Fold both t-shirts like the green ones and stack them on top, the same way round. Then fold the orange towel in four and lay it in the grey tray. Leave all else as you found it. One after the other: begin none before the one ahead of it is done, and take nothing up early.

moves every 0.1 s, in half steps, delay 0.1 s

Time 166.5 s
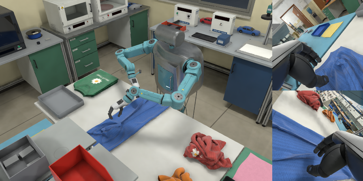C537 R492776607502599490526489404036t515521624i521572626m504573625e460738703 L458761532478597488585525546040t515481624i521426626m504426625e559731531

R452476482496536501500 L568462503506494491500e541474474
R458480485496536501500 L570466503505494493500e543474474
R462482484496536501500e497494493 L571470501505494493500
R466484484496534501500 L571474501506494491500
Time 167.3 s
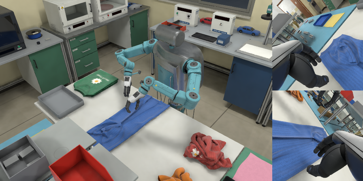C537 R475768601496599485475485404036t515521624i521572626m504573625e459737700 L488749534489599492583513553040t515481624i521426626m504426625e578723522

R483496489498522502500 L555494501503496494500
R487498492498518500500 L546496501503496494500
R493500495500510500500 L526498500
R498500498500504500500
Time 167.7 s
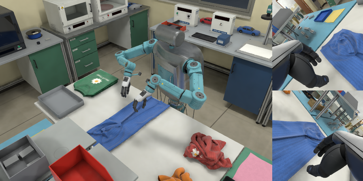C537 R472767598494599484461483409036t515521624i521572626m504573625e460738696 L499747534492600494582510556040t515481624i521426626m504426625e587722520

R500500500 L500500500
hold
B499500501
B494498504
B483496509
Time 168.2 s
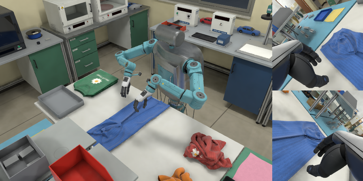C537 R472767598494599484461483410036t515521624i521572626m504573625e460738695 L500747534493600494582509556040t515481624i521426626m504426625e588722520

B470493515
B459490521
B451488525
B444486529
